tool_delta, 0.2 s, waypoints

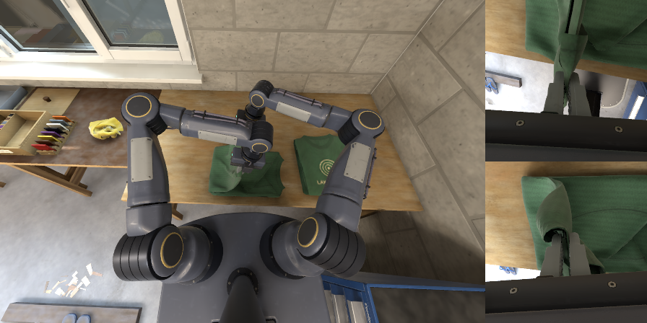R 5 611 468, -26 97 1, 97 26 -3, 7. L -7 610 298, -26 97 1, 97 26 -3, 5. Base. Head -2 61. Camera 1583, 0 88 48, 100 0 0

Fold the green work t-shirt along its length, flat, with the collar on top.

R500514504501500500501 L500514504501500500495 B500500500 E500500
